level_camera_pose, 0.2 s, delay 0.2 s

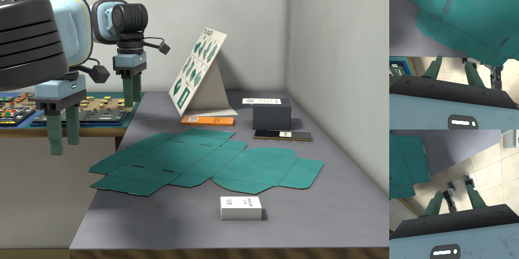R -239 261 893, 0 100 -1, -19 -1 -98, 59. L -161 259 1284, 0 100 1, -20 1 -98, 55. Base. Camera 383, 0 26 97, 100 0 0
R440565473500600499481499402059 L460565571500600501480501402055 B500500500

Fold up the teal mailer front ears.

B504568463
